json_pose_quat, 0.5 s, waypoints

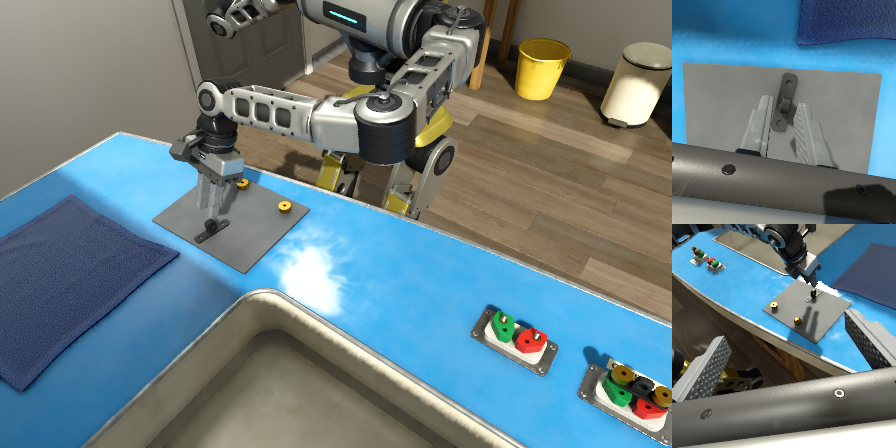R 250 -246 323, 46 77 -44, 86 -50 2, 110. L 507 32 74, 36 0 -93, 2 -100 0, 22. Base. Camera 784 671 688, -48 -51 -72, -71 70 -3
{"right": {"position": [0.250, -0.246, 0.323], "rotation": [0.258, -0.732, -0.427, -0.463], "gripper": 0.110}, "left": {"position": [0.507, 0.032, 0.074], "rotation": [0.000, -0.983, -0.012, -0.184], "gripper": 0.022}, "base": [0.000, 0.000, 0.000]}

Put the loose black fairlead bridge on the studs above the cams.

{"left": {"position": [0.509, 0.028, 0.067], "rotation": [0.001, -0.982, -0.003, -0.188]}}
